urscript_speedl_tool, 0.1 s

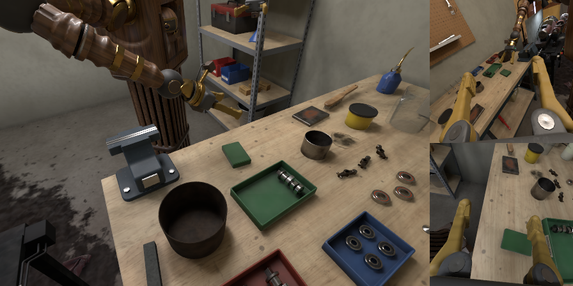R 36 340 581, 74 54 39, 45 4 -89, 100. L 139 142 967, -33 7 -94, -94 10 33, 100. Camera 494, -1 65 76, 100 2 0

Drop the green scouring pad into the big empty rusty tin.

speedl(in_tool([-0.021, 0.031, 0.011, -0.37, -0.29, 0.30]), a=5) # right
rq_move(0) # right
speedl(in_tool([0.000, 0.000, 0.000, 0.00, 0.00, 0.00]), a=5) # left
rq_move(0) # left
